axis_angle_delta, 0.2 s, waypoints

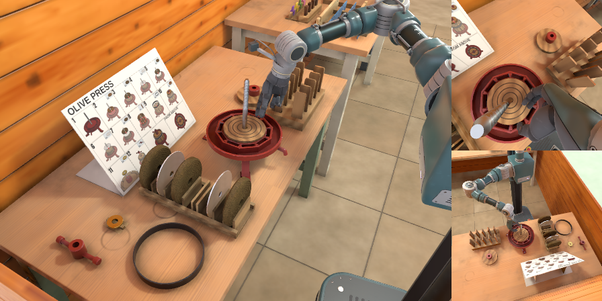R 522 -221 164, 10 63 -77, 23 -77 -60, 36, tips 15 21 124, 24 72 125, 7 72 125, -10 41 66, -21 39 60. Base. Camera 320 700 838, 24 -71 -67, -94 -33 1

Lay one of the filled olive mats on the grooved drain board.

position: -1.0 3.3 0.2; rotation: -0.57 -0.44 0.69 8.8; gripper: 3.5; thumb: 0.0 0.0 0.0; index: 0.0 0.0 0.0; middle: 0.0 0.0 0.0; ring: 0.0 0.0 0.0; little: 0.0 0.0 0.0
base: 0.0 0.0 0.0
